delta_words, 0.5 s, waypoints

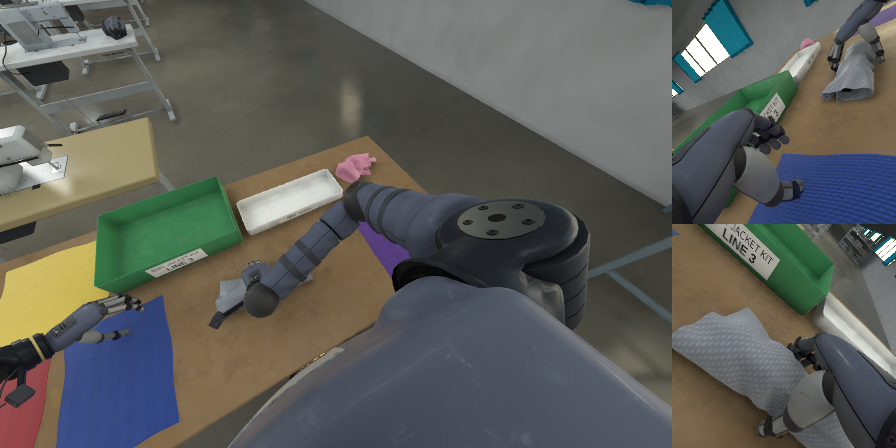R -235 676 225, -4 100 5, -54 -6 84, 88, tips 15 -5 124, 21 99 125, 4 98 125, -13 99 122, -27 96 106. L -545 637 122, 30 92 23, -40 34 -85, 50, tips 15 -15 124, 21 -79 126, 4 -79 126, -13 -80 121, -28 -82 110. Base. Head -40 56. Camera 699, 0 83 56, 100 0 0

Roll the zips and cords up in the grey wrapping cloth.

R right 1 up 25 away 1 tipaway 0 open 6t500497500i500503500m500503500r500503500l499505498 L right 0 open 1t500500500i500500500m500500500r500500500l500501500
